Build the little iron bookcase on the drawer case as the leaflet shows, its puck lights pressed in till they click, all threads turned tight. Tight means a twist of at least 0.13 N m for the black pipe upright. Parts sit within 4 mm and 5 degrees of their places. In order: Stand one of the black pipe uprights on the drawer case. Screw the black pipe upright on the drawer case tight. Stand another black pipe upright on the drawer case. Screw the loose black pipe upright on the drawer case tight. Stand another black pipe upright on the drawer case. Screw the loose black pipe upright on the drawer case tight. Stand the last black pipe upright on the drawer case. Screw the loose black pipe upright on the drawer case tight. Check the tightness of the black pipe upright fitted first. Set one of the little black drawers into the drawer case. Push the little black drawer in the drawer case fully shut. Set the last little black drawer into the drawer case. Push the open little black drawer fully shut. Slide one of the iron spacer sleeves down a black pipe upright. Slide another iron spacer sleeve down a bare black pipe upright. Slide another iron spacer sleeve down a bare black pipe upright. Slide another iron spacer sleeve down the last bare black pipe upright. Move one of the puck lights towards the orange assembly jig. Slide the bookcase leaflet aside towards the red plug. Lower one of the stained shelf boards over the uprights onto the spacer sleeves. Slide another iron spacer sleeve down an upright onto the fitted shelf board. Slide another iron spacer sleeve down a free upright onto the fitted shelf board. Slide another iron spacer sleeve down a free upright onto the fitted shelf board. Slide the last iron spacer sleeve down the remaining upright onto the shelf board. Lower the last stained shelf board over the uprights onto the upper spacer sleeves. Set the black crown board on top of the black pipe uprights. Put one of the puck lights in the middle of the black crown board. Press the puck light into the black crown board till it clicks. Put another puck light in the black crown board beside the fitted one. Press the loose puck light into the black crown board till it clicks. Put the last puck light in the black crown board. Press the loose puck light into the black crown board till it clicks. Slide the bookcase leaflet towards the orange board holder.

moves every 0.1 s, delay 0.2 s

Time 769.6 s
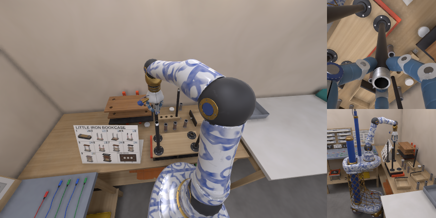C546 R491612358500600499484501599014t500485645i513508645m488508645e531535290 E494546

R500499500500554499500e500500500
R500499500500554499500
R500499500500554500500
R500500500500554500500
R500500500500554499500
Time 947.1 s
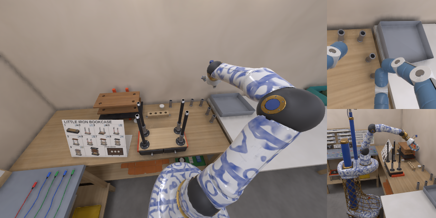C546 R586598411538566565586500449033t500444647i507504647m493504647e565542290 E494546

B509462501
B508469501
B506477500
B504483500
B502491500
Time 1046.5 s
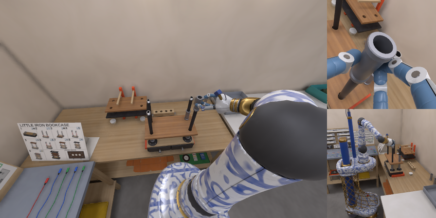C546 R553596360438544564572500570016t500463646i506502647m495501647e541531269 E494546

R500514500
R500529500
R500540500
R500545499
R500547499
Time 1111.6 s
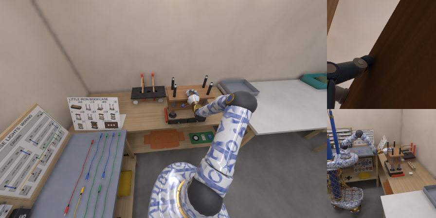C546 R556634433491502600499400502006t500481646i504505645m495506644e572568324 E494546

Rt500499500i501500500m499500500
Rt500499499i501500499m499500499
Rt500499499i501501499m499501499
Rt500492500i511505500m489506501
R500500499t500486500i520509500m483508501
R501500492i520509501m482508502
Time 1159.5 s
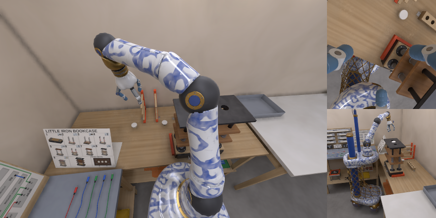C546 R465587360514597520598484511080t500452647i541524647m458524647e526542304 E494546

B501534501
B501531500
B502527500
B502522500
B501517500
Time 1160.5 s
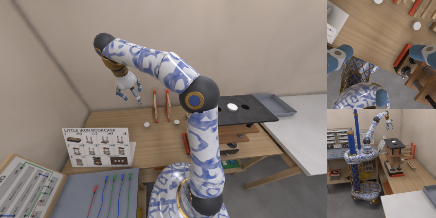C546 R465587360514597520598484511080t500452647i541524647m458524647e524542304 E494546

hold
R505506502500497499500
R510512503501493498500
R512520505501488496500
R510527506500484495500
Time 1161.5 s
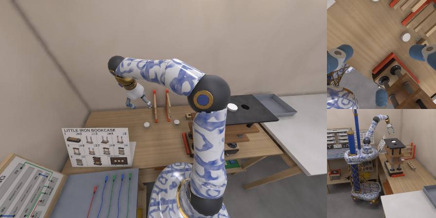C546 R472604364518595526587472542080t500452647i541524647m458524647e528541303 E494546

R510531507500483493500
R510531507500483493500
R510532507499483493500
R510531507499483492500
R510531507500483492500e504508513
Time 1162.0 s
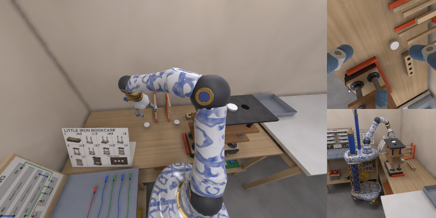C546 R478622369521592532564462567080t500452647i541524647m458524647e531543307 E494546

R510531507500484492500
R510531507499484492500
R510531507499484492500
R510531507499484491500
R510532507499483491500
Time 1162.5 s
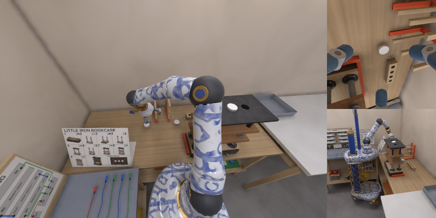C546 R483639373525589538533455583080t500452647i541524647m458524647e532547314 E494546

R510531507499484491500e500514516
R510530507499484490500
R510530507498484490500
R509529506498485490500
R510528506498485490500
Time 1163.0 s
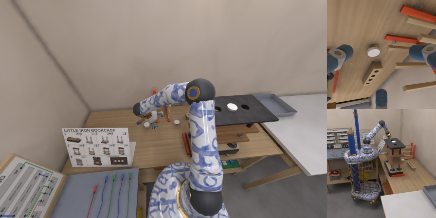C546 R489657377529585544498455589080t500452647i541524647m458524647e531554322 E494546

R510526506498485490500
R510524506498485490500
R510523506498485490500e498515512
R509521506498485489500e498515512
R509520506498485489500
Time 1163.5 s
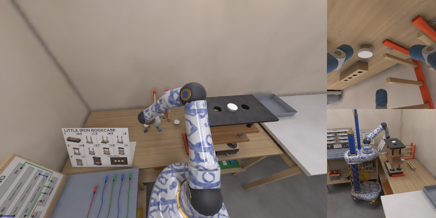C546 R494671381532581549464463586080t500452647i541524647m458524647e528562329 E494546

R509518505498485489500
R510517504497486489500
R509515504497486488500
R509514505497486488500
R509513505497486488500
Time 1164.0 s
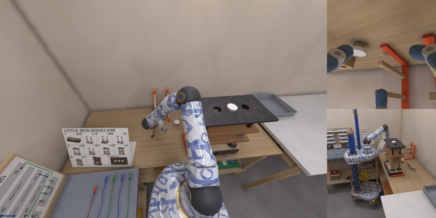C546 R500682384535577554435478573080t500452647i541524647m458524647e526569334 E494546

R509511504497487488500
R508508504497487488500
R508507503497487488500
R509507503497487487500
R509505503497487487500
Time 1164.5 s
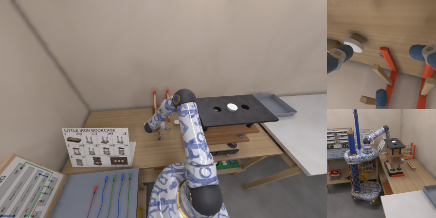C546 R504688387538572559416500554080t500452647i541524647m458524647e523574337 E494546

R509504503497487487500
R509503503496488487500
R508502503496488486500e497504501
R508501503496488486500
R508500503496488486500
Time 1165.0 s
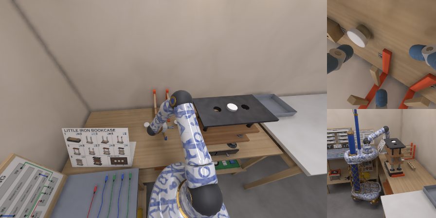C546 R509690389540566563409525532080t500452647i541524647m458524647e520576337 E494546

R508500503497489486500
R509500502496489486500
R509500503496489486500
R508500503496490487500
R504501501498494492500
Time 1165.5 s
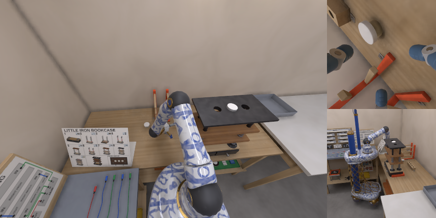C546 R514690391543560568414551509080t500452647i541524647m458524647e518578337 E494546

R501500500499498497500
hold
hold
R504500501498496494500
R507501502496491488500
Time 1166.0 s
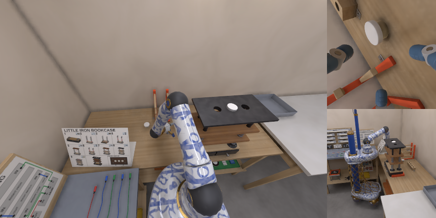C546 R516690391544558569420560501080t500452647i541524647m458524647e516578337 E494546

R508501503496489485500
R509500503496490485500
R509500502495491485500
R509500502495491485500
R508500503496490485500
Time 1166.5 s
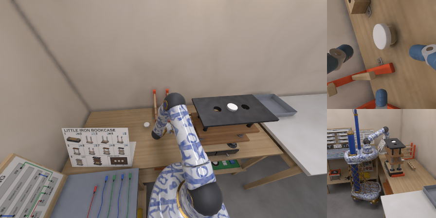C546 R519690393545553572437576484080t500452647i541524647m458524647e514579337 E494546

R508501503495490484500
R509501502495492484500
R508500502495492485500e495506501
R506500502496494488500e498505502
R505500502498496492500
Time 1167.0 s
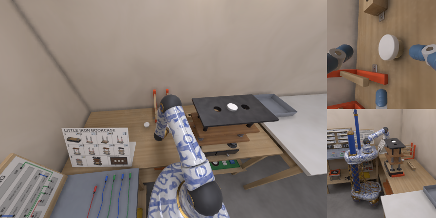C546 R524690394547546575466588468080t500452647i541524647m458524647e510582337 E494546

R503500501499498496500
hold
hold
R502502504
R506504509
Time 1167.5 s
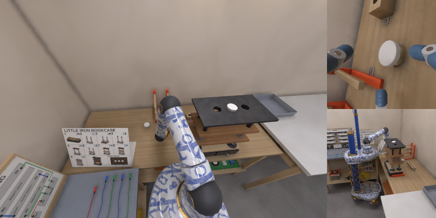C546 R526690395548544576477590463080t500452647i541524647m458524647e509584337 E494546

R510508515
R511510518501499500500
R511511519
R511512517
R509510513
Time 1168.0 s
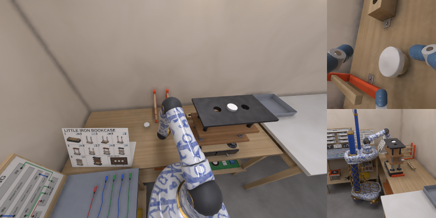C546 R530694402548543577477590464080t500452647i541524647m458524647e511587340 E494546

R506506509
R503503504
hold
hold
hold
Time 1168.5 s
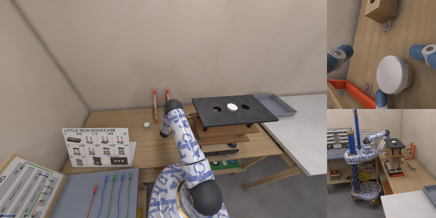C546 R533698407547543577477590464080t500452647i541524647m458524647e513593342 E494546

Rt500505500i495497500m505497500
Rt500511500i490494500m510494500
Rt500512500i490494500m510494500
Rt500501500i498499500m502499500
Rt500510498i487492496m513493497
Rt500522493i472484488m528484489
Rt500534486i460477477m540477477
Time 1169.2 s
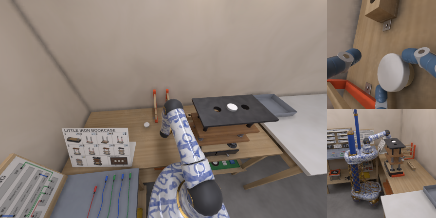C546 R533698407547543577477590464060t500462647i533519647m467519647e513592342 E494546

Rt500524489i463482479m538482478
Rt500483507i501508503m500507502
Ri502515503m499514503
Rt500476509i502516503m499515503
R500498500t500492502i500510501m501509501
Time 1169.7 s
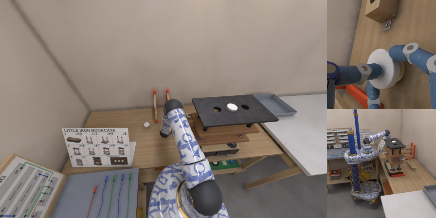C546 R533698407547543577477590464032t500488638i530503644m470504644e513592342 E494546

R500493500t500499500i498507500m503507500
R500488498500501500500i497504500
R499480490500505500500i496501500m504502500
R497475481500510500500i496499499m504499499
R496478472499515499500i495498499m505498499
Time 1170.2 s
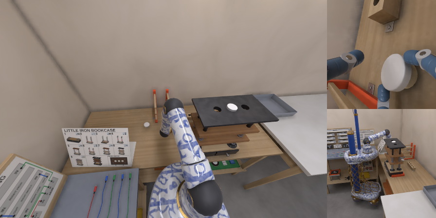C546 R533695407548543577477590464058t500466647i532523647m469523648e513590341 E494546

R495483466500518499500i495497498m505497498
R495486463500519499500i494496499m505496498
R496487464500520500500i494495498m505495498e494492494
R495486468500520500500i494495499m505495499e497494495
R495485472499520499500i494495499m506496499
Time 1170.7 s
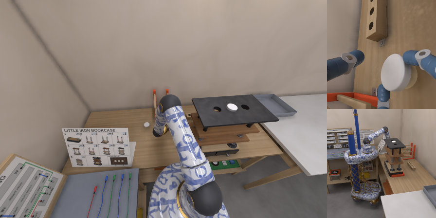C546 R532685391566543562468590471057t500467647i531522647m469521647e508581336 E494546

R494484476499520499500i493496499m507496499
R494484480500520499500i493496498
R493488483500519499500
R493493483500519500500m507498498
R491500482500520500500i492498498m508498498
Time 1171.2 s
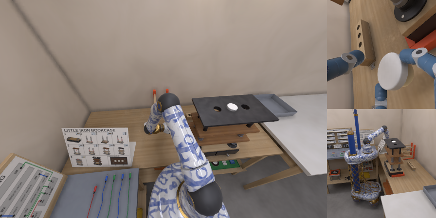C546 R529677376583543535460590484053t500467647i531517647m469517647e507577333 E494546

R490507480500520499500
R490513479499519499500i492499498m508499498
R490516478500519500500m509499498
R490517478500519500500i491500498
R489518478500519500500
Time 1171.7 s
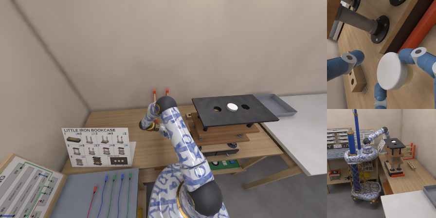C546 R525678364590543503457590499052t500467647i530516647m469516647e504583335 E494546

R489518478500519500500e502524509
R490518479500518500500m510499498
R493522484500514500500
R496525489500509501500i490500498m510500498
R498521495500505501500
